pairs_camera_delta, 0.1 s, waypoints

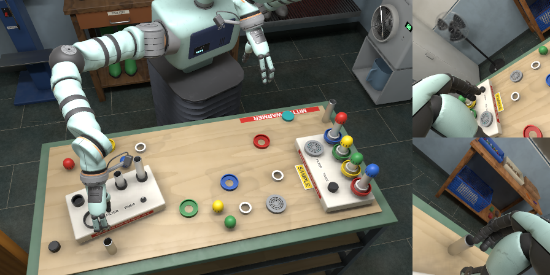R -256 206 891, 0 61 79, -3 79 -61, 33, tips 12 17 104, 20 62 106, 5 62 105. L 136 -188 962, 0 62 79, -53 -67 52, 81, tips 13 10 103, 18 -89 104, 3 -90 105. Base. Camera 1806, 0 -62 -79

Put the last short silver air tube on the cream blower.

R: position x=-1 y=+37 z=-12 rotation rx=-1.0 ry=+0.7 rz=+1.0 grip=-1 thumb thumb_x=+0 thumb_y=+0 thumb_z=+0 | L: position x=+0 y=+0 z=+0 rotation rx=+0.0 ry=+0.0 rz=+0.0 | base forward=+0 left=+0 turn_left=+0.0
